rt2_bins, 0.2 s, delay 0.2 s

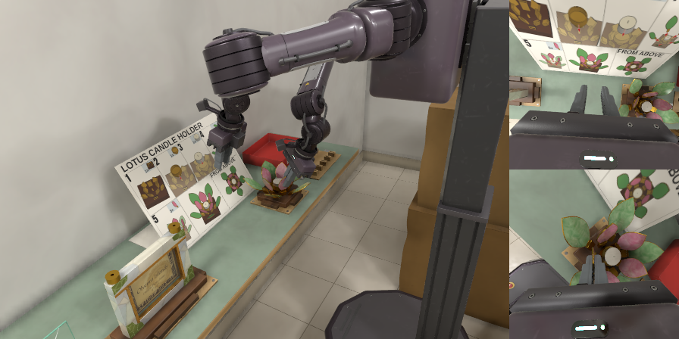R 380 87 87, 46 8 -88, 76 -56 34, 2. L 482 260 222, 35 0 -94, 0 -100 0, 24. Base. Camera -143 982 713, 51 -71 -48, -84 -54 -9

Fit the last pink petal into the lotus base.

0 128 127 125 128 128 128 255 128 128 128 128 128 128 199 128 128 128
